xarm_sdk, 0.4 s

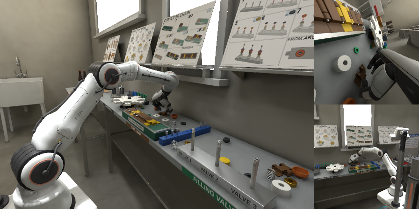R 833 132 25, 49 -2 -87, 5 100 0, 28, tips 24 32 154, 23 101 156, 8 61 105, -14 57 94, -30 55 85. Base. Camera -39 -573 364, 72 64 -25, 67 -75 1
arm.set_servo_cartesian([833.2, 132.3, 24.5, 179.9, 29.5, 177.2])
arm.set_gripper_position(172)
arm.move_thumb(23.6, 32.2, 154.4)
arm.move_index(23.3, 100.8, 155.8)
arm.move_middle(8.5, 61.4, 105.5)
arm.move_ring(-13.8, 57.2, 93.8)
arm.move_little(-30.0, 55.3, 84.8)
base.move(0.0, 0.0, 0.0)

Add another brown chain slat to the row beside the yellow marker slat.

arm.set_servo_cartesian([834.6, 132.0, 23.5, 179.5, 29.6, 177.1])
arm.set_gripper_position(171)
arm.move_thumb(23.7, 32.2, 154.4)
arm.move_index(23.2, 100.9, 155.7)
arm.move_middle(8.4, 61.5, 104.8)
arm.move_ring(-13.9, 57.5, 93.5)
arm.move_little(-29.9, 55.3, 84.2)
base.move(0.0, 0.1, 0.0)
